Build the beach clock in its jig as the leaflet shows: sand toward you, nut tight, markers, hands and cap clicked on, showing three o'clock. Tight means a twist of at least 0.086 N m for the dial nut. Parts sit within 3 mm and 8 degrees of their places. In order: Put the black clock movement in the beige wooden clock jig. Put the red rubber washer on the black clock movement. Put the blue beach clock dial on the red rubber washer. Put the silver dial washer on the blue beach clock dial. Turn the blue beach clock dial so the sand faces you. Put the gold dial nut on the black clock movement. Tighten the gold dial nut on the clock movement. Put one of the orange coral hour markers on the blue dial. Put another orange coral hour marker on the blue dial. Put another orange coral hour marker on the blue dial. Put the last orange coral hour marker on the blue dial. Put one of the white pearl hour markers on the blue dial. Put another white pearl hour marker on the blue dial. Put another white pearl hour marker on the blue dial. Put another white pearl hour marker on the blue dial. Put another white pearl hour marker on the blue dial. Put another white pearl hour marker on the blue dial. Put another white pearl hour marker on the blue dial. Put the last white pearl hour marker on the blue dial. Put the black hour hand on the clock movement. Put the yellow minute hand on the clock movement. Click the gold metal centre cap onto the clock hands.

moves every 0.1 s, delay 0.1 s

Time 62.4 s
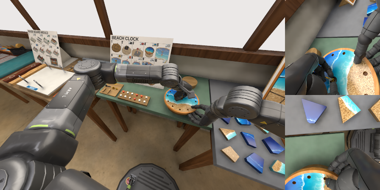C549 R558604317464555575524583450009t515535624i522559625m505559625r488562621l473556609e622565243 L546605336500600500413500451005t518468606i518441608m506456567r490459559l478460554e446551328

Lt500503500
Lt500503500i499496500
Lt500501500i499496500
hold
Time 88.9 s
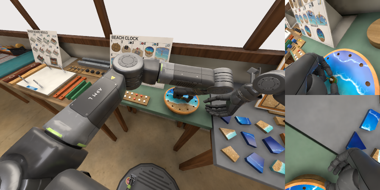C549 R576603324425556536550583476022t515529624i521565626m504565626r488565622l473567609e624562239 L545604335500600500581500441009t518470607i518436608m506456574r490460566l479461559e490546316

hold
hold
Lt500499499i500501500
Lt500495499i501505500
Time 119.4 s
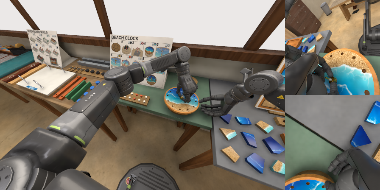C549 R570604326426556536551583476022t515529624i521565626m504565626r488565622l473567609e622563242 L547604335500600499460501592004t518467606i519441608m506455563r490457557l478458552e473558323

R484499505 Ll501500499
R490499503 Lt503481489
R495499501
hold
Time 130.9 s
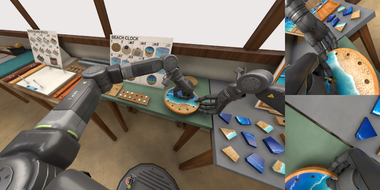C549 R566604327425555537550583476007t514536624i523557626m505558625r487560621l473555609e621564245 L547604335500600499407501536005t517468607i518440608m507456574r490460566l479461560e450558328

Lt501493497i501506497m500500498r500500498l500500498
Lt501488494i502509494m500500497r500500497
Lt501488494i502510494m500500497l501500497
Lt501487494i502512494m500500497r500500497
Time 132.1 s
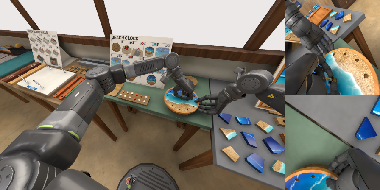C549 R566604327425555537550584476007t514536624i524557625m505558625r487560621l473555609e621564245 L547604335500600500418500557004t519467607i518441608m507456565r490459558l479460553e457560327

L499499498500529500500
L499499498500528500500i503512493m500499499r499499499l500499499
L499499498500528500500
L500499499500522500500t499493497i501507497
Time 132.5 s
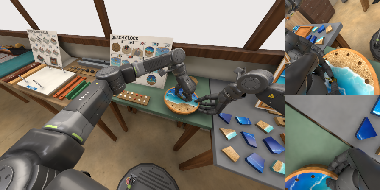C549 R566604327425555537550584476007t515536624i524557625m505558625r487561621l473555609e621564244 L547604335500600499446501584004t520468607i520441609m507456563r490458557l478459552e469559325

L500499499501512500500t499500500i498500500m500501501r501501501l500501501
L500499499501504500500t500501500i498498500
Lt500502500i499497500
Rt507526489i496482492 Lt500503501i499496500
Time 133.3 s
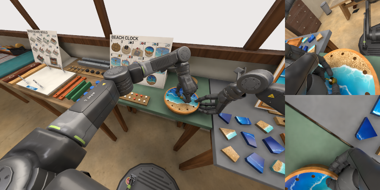C549 R566604327425555537550584477007t514536624i521558625m505558625r487561621l473555609e621563244 L547604335500600500460500592011t520473608i518436608m507456564r491459558l478459552e473558323

L498499501500467501500m500500506r499499505e465502510
L498499502500451500500i500499499m500501507r499499505l501501505
L497499501501444499500m499500506r499501504
L498499500500445499500r500501503l501501504e452492506
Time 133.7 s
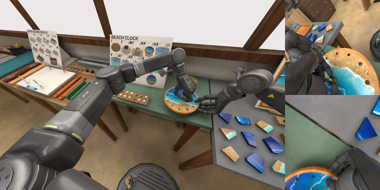C549 R566604327425555537550584477007t514536624i521558625m505558625r487561621l473555609e621563244 L547604335499600500423499564009t518471607i518436608m507457570r490459562l478460556e456559327

L498498499500450498500m500499503r500501503l500500502
L499498500500455499500
L499499499500457499500l500500501
L499499499500458499500e494498500
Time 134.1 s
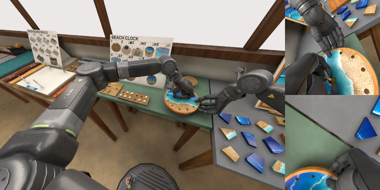C549 R566604327425555537550583477007t514536624i521558625m505558625r487561621l473555609e621564245 L547604336499600500400499501010t518470607i518435607m506456574r490460566l479461559e445552328

L498499498500456499500e501519499
L498499500500450500500e512528498
L498499500500445500500
L499498499500442500500
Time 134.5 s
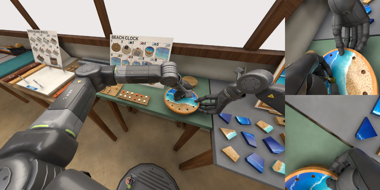C549 R566604327425555537550583476007t514536624i521558625m505558625r487561621l473555609e621564244 L546604335500600500419500442010t518470607i518435607m507456574r490460566l479461559e448559328

Rt508526489i499481491 L498499499501448500500
L499499499501469500500
hold
Ri495483492 L498499500500498501500
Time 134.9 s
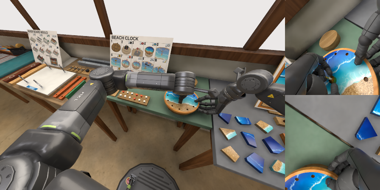C549 R566604327425555537550584476007t516535624i525557625m505558625r487560621l473555609e621564245 L546604335501600500463501407010t518470607i518435607m507456574r490460566l479461559e458560327

hold
hold
Rt506524491i498483493m500490495r501495498
Rt503511497i500492498m500495498r500498499
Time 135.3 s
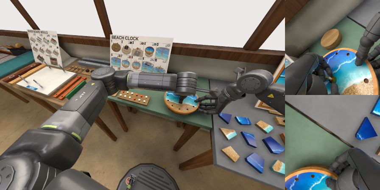C549 R566604327425555537550584477007t515535624i521557625m504558625r487560621l473555609e621564245 L546604335500600500464500407010t518470607i518435607m507456574r490460566l479461559e458560327

Rt500499500i501500500m500501500r500501500
Ri501501500r500501500l500501500
Rt500498500i500501500m500502500r500502500l500502500
Rt500498500i500501499m500502499r500502500l500503500
Rt500496500i500503499m500503499r500504500l500505500
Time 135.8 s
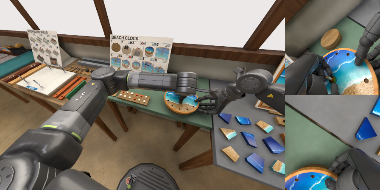C549 R566604327425556536550583476012t515533624i522560626m505561626r487563621l473557609e621563245 L546604335500600500463500407010t518470607i518435607m507456574r490460566l479461559e458560327

Rt500495500i500505499m500504499r500504500l499510500
Rt500495500i499505499m500503500r500502500l500507500
Ri499502500r500499500l500506500
Rt500500501l500502500
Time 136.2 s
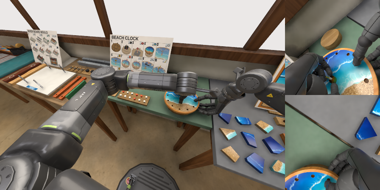C549 R566605327426556536551583476022t515528624i521565625m504565625r487566621l473565609e621563245 L546604335500600500463500407010t518470607i518435607m507456574r490460566l479461559e458560327

R509498495 L499489499
R523497488 L498474500t499499499i500501500e502484501
R528494481500506500500t500501500 L489465502500497500500
R523491477499513500500 L475465505500493500500
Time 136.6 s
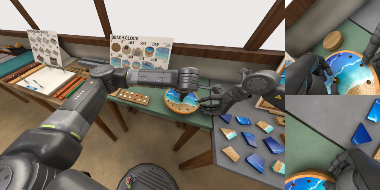C549 R573604324427556538550583474021t515529625i521565625m504565625r487565621l473567609e624563239 L545597336500600500465500406009t517470606i518436608m507456574r490460566l479461559e458555327

R516489475499518499500 L459478508501490500500t500498499i500502499
R513487475499520499500 L448491512501488500500t501495498i501505498m500500498r500499498l500500498
R512486475499521499500 L443504513501486500500t501491497i501508497m500500497r500500497l501500497e456503501
R512486474498520499500 L444510513501486500500t500502501i500499501m500500501r500500501l500500501e456504498
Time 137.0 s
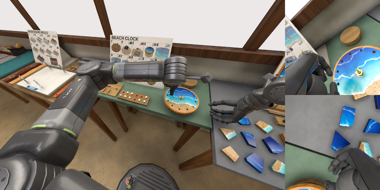C549 R580599315440557556542582461020t515530625i521565625m504565625r487565621l473567609e629560227 L526592340501600502480502402002t518465604i518440606m507456572r490460564l479461558e443554328

R512486473498520499500 L445514513501486500500t499504502i499497502r500500502l500500502e456506495
R512486474499520500500 L446514512501486500500i499496502m500500502r500500502l500500502e457507492
R512486474499520500500 L445515513501486500500t500502501e457508490
R512486475499520499500 L446514512501486500500e458507488
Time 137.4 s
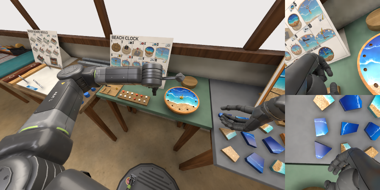C549 R586594305458559569530581449020t515530625i521565625m504565625r487565621l473567609e632556217 L505598345501600503499503400007t517469606i518438608m507456574r490460566l479461559e425557325

R512486475498520499500 L454516511501488501500e465507488
R512487475498520499500 L466518508501491501500e475506490
R511487475498520499500 L481514503
R512487476499520499500 L492507501500498500500
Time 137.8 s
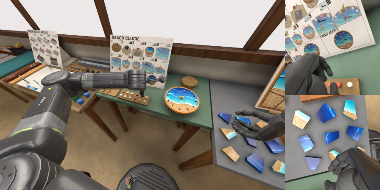C549 R592589295480561577515579441020t515530625i521565625m504565625r487565621l473567609e633553208 L490604349499600504512504401007t518469606i518438608m507456574r490460566l479461559e414559321

R510488480499516500500 L499500500
R507492485499512500500
R503495491500507500500
R501497496
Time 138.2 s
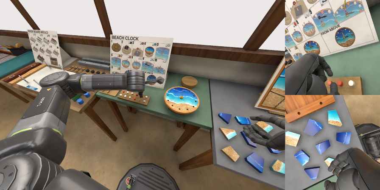C549 R596586289494562579505579439020t515530625i521565625m504565625r487565621l473567609e633552203 L490605349500600504513504401007t518469606i518438608m507456574r490460566l479461559e414559321

hold
hold
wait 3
R498499500
hold
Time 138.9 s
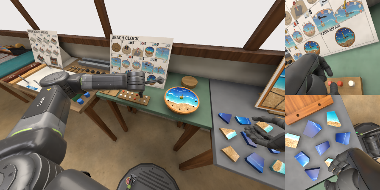C549 R596586289494561579504579439020t515530625i521565625m504565625r487565621l473567609e633552203 L490605349500600504513504401007t518469606i518438608m507456574r490460566l479461559e414559321

hold
hold
L499508499
L499517499
L499521499
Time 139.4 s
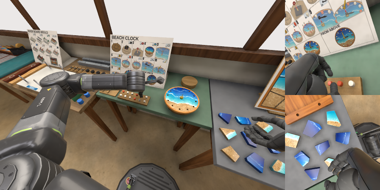C549 R596586289494561579504579439020t515530625i521565625m504565625r487565621l473567609e633552203 L490607349500600504512504401007t518469606i518438608m507456574r490460566l479461559e414561321

L499517499
L499509499
hold
hold
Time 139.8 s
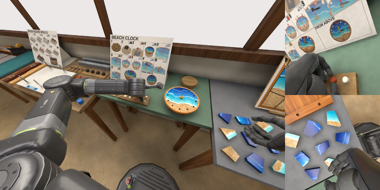C549 R596586289494561579504579439020t515530625i521565625m504565625r487565621l473567609e633552203 L490613349500600504513504401007t518469606i518438608m507456574r490460566l479461559e414563320

Lt500497500i500503500
Lt500495500i501505500
hold
Li501505500
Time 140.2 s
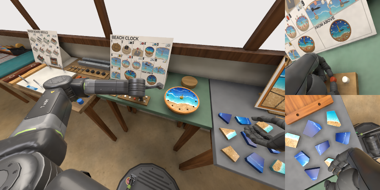C549 R596586289494561579504579439020t515530625i521565625m504565625r487565621l473567609e633552203 L490613349500600504513504401002t518466607i518441608m507456574r490460566l479461559e414563321

Lt500501499i500501499
Lt500498498i500503498m500500497r500500498l500500498
Lt500498498i500502498r500500497
Li500502499m500500497l501500497
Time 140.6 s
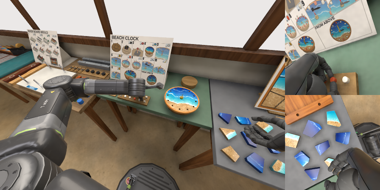C549 R596586289494561579504579439020t515530625i521565625m504565625r487565621l473567609e633552203 L490613349500600504513504401002t518466606i518442607m507456572r490460564l478461558e414563320

Lm500500497r500500497
Lm500500497l500499498
Lr500499498
hold
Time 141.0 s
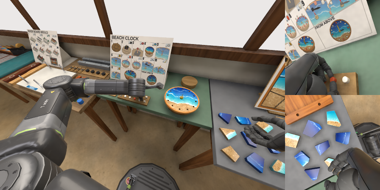C549 R596586289494561579504579439020t515530625i521565625m504565625r487565621l473567609e633552203 L490613349500600504513504401002t517466606i518442607m507456569r490460561l479460556e414563320

hold
hold
L500498499
L500496499
L500492500
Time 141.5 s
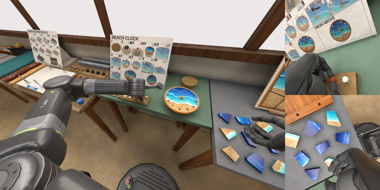C549 R596586289494561579504579439020t515530625i521565625m504565625r487565621l473567609e633552203 L490612349500600504513504401002t517466606i518442607m507456568r490459561l478460555e414563321

L500489500
L504483500
L511478500
L528476501e530490512
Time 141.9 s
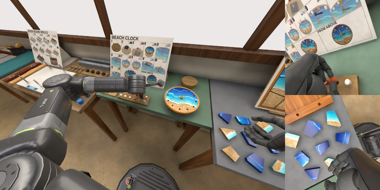C549 R596586289494561579504579439020t515530625i521565625m504565625r487565621l473567609e633552203 L492606349500600504513504401002t517466606i518442607m507456568r490459561l478460555e416561322

L544478502e546490516
L553482503e555492515
L554484503e556494511
L555487503e557494507
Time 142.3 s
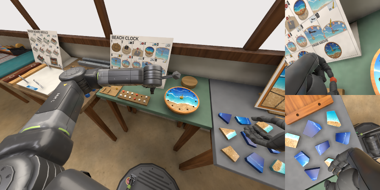C549 R596586289494561579504579439020t515530625i521565625m504565625r487565621l473567609e632552203 L511599350499600504513504401002t517466606i518442607m507456568r490459561l478460555e436558327

L554492502501499500500e557496503
L554497503e556497499
L555499503e556498495
L555500503l501500499e555498491
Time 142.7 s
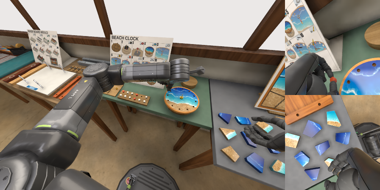C549 R596586289494561579504579439020t515530625i521565625m504565625r487565621l473567609e632552203 L534597352499600504514504401002t517466606i518442607m507456568r490459561l478460555e458556327

L553501503500500499500t501497499i501503499m500500499r500499499e553498488
L540507502m500500498r500499498
L524513502i501504499l500499498
L510511501m500499498r500499498
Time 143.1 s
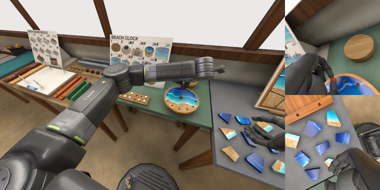C549 R596586289494561579504579439020t515530625i521565625m504565625r487565621l473567609e632552203 L550600353499600504514504401001t518466606i519442608m507456567r490458559l479459554e474556323

Li500502499
Lt500498499m499500500r499500500l500501500
Lm500501501r500501501l500501501
Lm500501502
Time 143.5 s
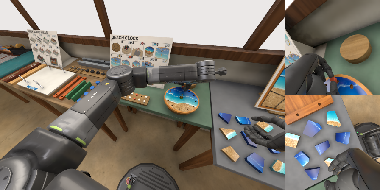C549 R596586289494561579504579439020t515530625i521565625m504565625r487565621l473567609e632552203 L552601353499600504514504401002t518466606i519442608m506456566r490458559l478460553e475557323

L499501500r500500501
L499504500
L499505499
hold
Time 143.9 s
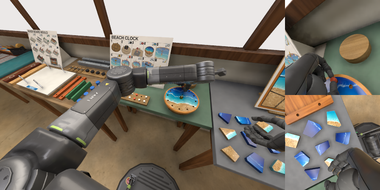C549 R596586289494561579504579439020t515530625i521565625m504565625r487565621l473567609e632552203 L552603353499600504514504401001t518466606i519442608m507457567r490458560l478460554e475558323

hold
L498499499500499500500
hold
hold
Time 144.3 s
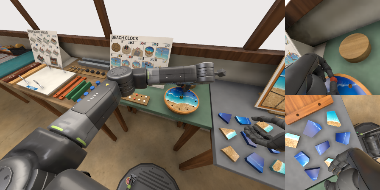C549 R596586289494561579504579439020t515530625i521565625m504565625r487565621l473567609e632552203 L551603353499600504514504401001t518466606i519442607m507456567r490458560l478460554e475558323

Lt500497500i500503499m500500501r500500501l501500501
Lt501494498i501506497m500499500r500501500
Lt501492496i501508496m500499498r500500498l500499499
L499500500t501492496m500500497l500499498
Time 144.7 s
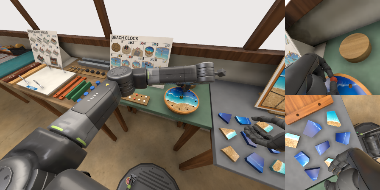C549 R596586289494561579504579439020t515530625i521565625m504565625r487565621l473567609e632552203 L551603353499600504514504401001t518465606i518442607m507456567r490459560l479460554e475558323

L499502500m500500497r500499497
L499503500m500500497l500499498
L499505500t501490496i502510495m500499498r500499498
L499507500t501488495i502512494
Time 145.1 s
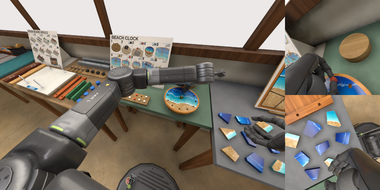C549 R596586289494561579504579439020t515530625i521565625m504565625r487565621l473567609e632552204 L552604353500600504514504401001t518465606i518442607m507456563r490458557l478458552e476559323

L499508499t502487494i503513493
L499508500t502485492i503515491
Lt503483491i504516490
Li504517490
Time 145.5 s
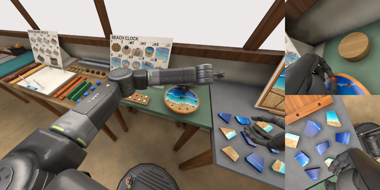C549 R596586289494561579504579439020t515530625i521565625m504565625r487565621l473567609e632552204 L552605353500600505514505401001t518465606i518442607m507455563r490457556l478458551e476559323

L499506499
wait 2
L498503500
L498501500t502486493i503513493
L499500500t501495498i501505498
Lt500501500i500499500
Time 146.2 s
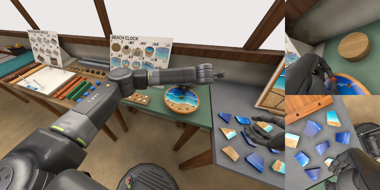C549 R596586289494561579504579439020t515530625i521565625m504565625r487565621l473567609e632552204 L552605353499600504514504401001t518465606i518443607m507455563r490457556l478458551e476559323

Lt500502500
L498500499t500503501i500498500
Li500498500
L498497499t500502500i500498500
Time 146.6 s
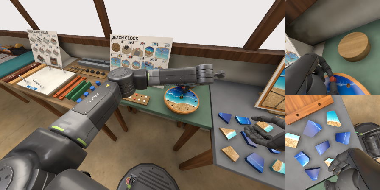C549 R596586289494561579504579439020t515530625i521565625m504565625r487565621l473567609e632552203 L551605353499600504514504401005t518468606i518440607m507455563r490457556l478458551e475559323

L496486500
L491476500500499500500i499498500m500500501r500500501l500500501
L475477499500494500500m500501505r500501502l500502503e483488507
L458487498500489500500m500502507r500502506l501503505e471488510
